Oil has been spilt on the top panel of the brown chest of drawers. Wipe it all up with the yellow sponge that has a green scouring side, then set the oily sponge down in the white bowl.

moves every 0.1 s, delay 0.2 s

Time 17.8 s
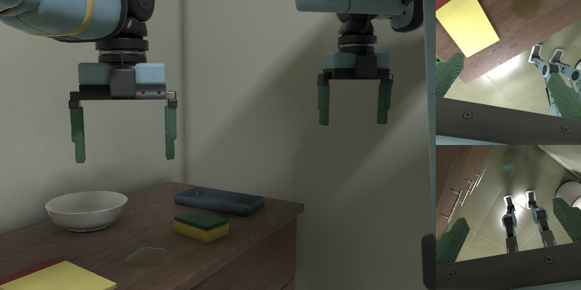C509 R564519444500600500598500521110e641456438 L467525391500600500598500520110e450477316

hold
L503502506500498500500
L508506515501495500500
L511508521501492500500
L513509524501490500500e499438535
Re500501501 L514509525502490500500e503451541
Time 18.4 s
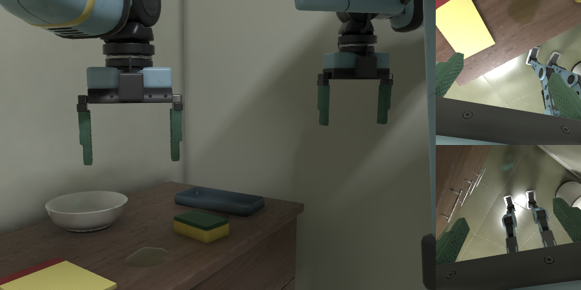C509 R564519444500600500598499521110e641456438 L470527395499600501597500525110e448470319

Re500502500 L517512530502489500500e508462548
L521513538503486501500
L525518543503483501500
L526518546503483501500
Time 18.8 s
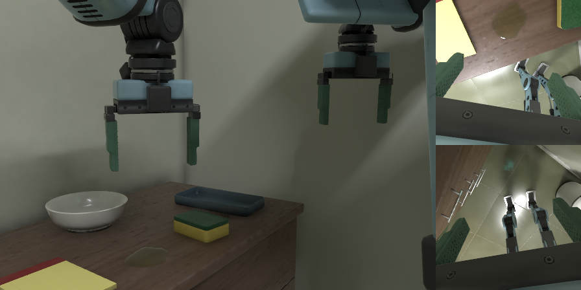C509 R564519444500600500598500521110e641456438 L476532407498600503591501541110e449446338

L526517546503483501500
L526517545503483501500
L523520540503485501500
L518525532502489501500
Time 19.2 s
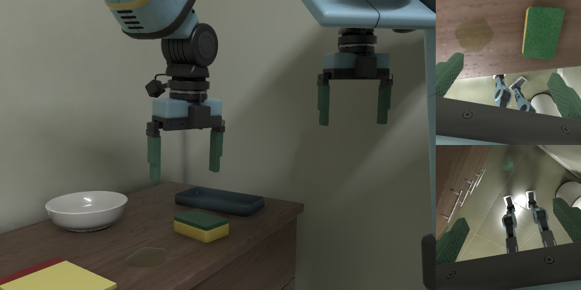C509 R564519444500600500598500521110e641456438 L487539427495600505578501562110e459439366

L512527521501492501500
L506524510
L502517503501499500500
L500508500
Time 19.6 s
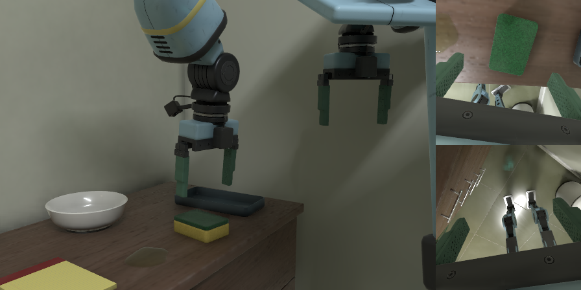C509 R564519444500600500598500521110e641456438 L494550439492600506568501574110e469444384

hold
hold
L500499500
R500503500 L500498500
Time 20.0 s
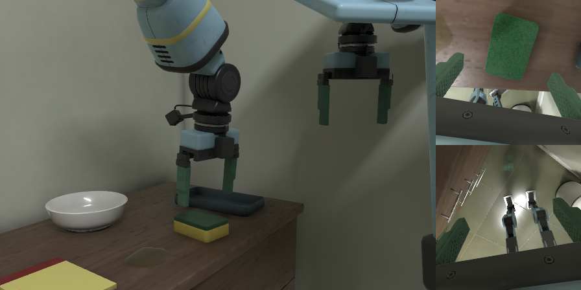C509 R564519444500600500598500521110e641456438 L494553439492599507568500574110e470446386

R500507500499500500500e500509504 Le496502498
R500511500e501516507 L500499501e493504499
R501514499e501521510 L500500500500500500500e492505499
R500513500500500500500e501521511 Le491503498
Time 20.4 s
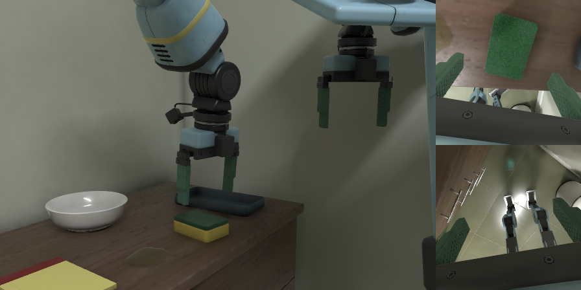C509 R564521444500600499598500521110e641458439 L494553439492599507568500574110e470446385

R500515500e500524512 Le490506497
R500517500e500527512 Le490509496
R500517500e500527511 Le490510495
R500500503 L502515500
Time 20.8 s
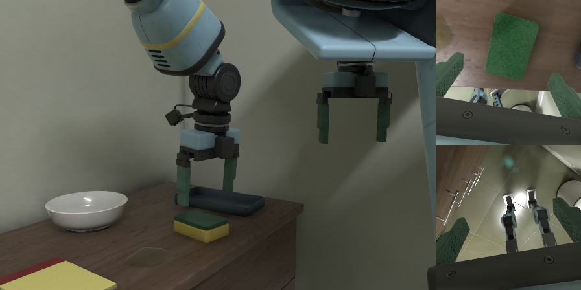C509 R564528443501600498598500521110e641468443 L494552438492599507568500574110e466449385

hold
hold
hold
hold
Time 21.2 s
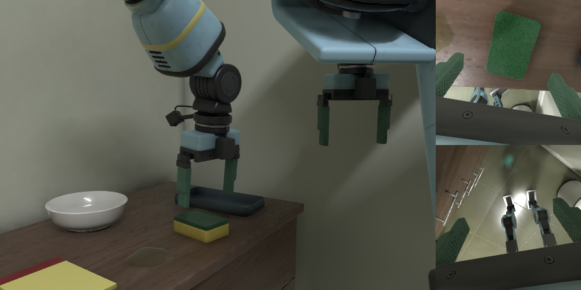C509 R564528444500600499598500521110e641469444 L494553439492599508568500574110e466450385

L497511502499501500487
L493520506499501500475
L492528506500501500500
L494529505500501500492
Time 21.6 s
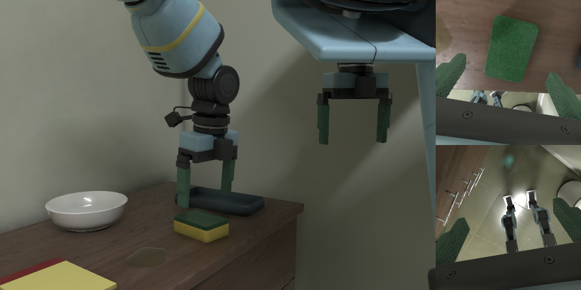C509 R564528444500600499598500521110e641469444 L493555439492599507568500573097e466450385

L497526503500501500500
L499519502
L500511500
hold
